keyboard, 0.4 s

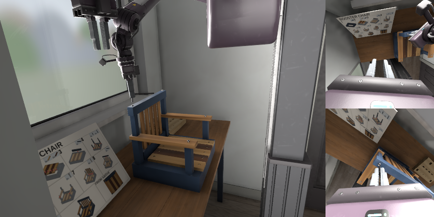R -138 160 769, 6 100 2, -25 0 97, 4. L -172 -29 574, 0 100 0, 62 0 79, 20. Base. Camera 546, -2 29 96, 100 7 0

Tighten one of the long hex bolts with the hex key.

R> w1 q17 x4
